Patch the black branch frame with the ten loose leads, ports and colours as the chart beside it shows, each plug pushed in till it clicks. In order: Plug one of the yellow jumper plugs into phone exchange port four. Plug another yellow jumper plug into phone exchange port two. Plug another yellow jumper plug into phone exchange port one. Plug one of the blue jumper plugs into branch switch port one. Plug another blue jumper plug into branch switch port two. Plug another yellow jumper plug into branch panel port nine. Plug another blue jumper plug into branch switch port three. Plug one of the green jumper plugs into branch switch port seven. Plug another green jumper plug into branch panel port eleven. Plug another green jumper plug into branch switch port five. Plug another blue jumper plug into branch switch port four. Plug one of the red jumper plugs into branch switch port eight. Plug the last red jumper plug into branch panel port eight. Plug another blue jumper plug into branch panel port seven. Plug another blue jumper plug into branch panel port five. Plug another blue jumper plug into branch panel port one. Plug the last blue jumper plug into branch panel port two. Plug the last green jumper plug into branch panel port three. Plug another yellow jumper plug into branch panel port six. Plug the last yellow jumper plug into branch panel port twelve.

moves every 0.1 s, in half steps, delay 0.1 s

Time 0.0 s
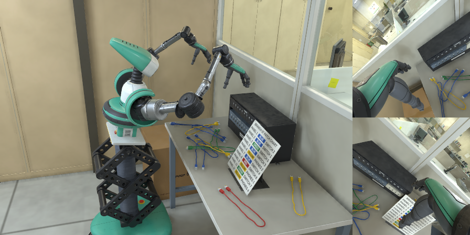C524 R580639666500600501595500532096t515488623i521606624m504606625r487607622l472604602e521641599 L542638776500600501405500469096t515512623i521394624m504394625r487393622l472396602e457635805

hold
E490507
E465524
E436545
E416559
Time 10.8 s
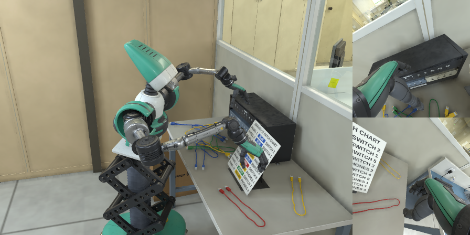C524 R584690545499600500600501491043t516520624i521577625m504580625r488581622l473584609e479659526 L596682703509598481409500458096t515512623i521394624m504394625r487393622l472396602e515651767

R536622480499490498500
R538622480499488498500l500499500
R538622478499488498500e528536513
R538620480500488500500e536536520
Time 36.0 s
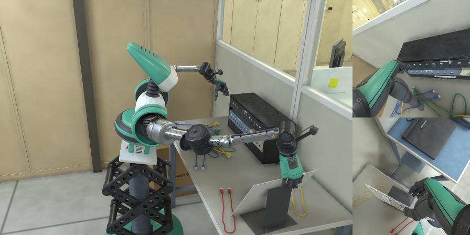C524 R611676514503575566533562429040t515519624i521574625m504574625r487575622l472577609e528651534 L573682736515598485429500429096t515512623i521394624m504394625r487393622l472396602e475651768

R495506486477494506500
R495506484473492508500
R494506479467490509500
R492504477461488509500
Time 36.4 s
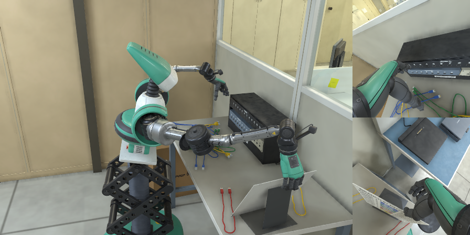C524 R610678511496585552534551421040t515519624i521574625m504574625r487575622l472577609e527651534 L573682736515598485429500429096t515512623i521394624m504394625r487393622l472396602e475651768

R492500473455488510500
R493498471451486512500
R495490471449484511500e497512494
R496484474445482513500
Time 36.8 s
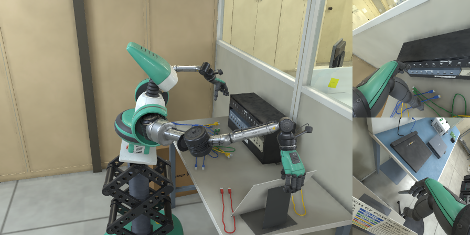C524 R608678504485597521539525412040t515519624i521574625m504574625r487575622l472577609e526652532 L573682736515598485429500429096t515512623i521394624m504394625r487393622l472396602e475651768

R496476476439482513500
R500468480434480514500
R501460486430478514500
R506452499429476512500
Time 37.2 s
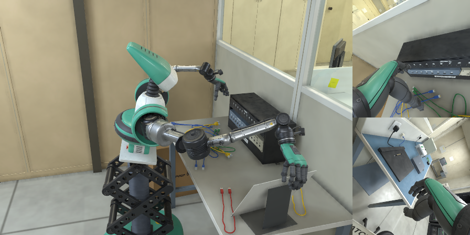C524 R607673497477594475551490414040t515519624i521574625m504574625r487575622l472577609e524654530 L573682736515598485429500429096t515512623i521394624m504394625r487393622l472396602e475651768

R507444511427476511500e489514489
R510436527425474509500e489516489
R523438538423466509500e489520489
R549448541427450507500e481526484
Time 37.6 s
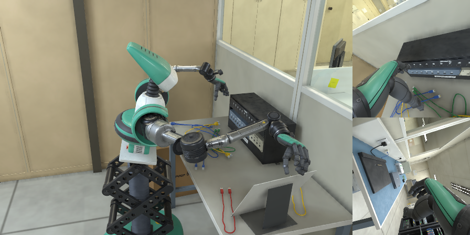C524 R609659498480566427566454441040t515519624i521574625m504574625r487575622l472577609e521656528 L573682736515598485429500429096t515512623i521394624m504394625r487393622l472396602e475651768

R569460536437440510500e481534484
R575468537440438515500e479538484
R568466546438440515500e475536484
R559466562432440516500e473534484
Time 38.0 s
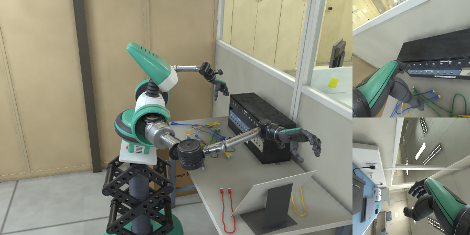C524 R624649506512525404583445497040t515519624i521574625m504574625r487575622l472577609e518662525 L573682736515598485429500429096t515512623i521394624m504394625r487393622l472396602e475651768

R546466572426442515500e471530483
R533470581420446517500e467526483
R520478588414452518500e465520483
R508488593408456518500e463516483
